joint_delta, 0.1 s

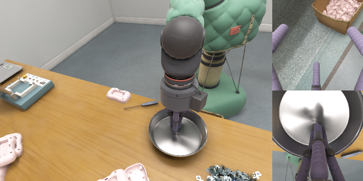R joints 35 68 -6 30 -18 70 -32, 633 -631 780, 9 -8 -99, -2 -100 8, 4. L joints 6 37 16 82 42 52 68, 600 49 855, 6 -79 -62, -98 -17 13, 102. Torso joints 110. Camera 868 -761 1171, -72 12 -68, 29 95 -14

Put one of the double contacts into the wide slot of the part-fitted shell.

R497514488477501521496501
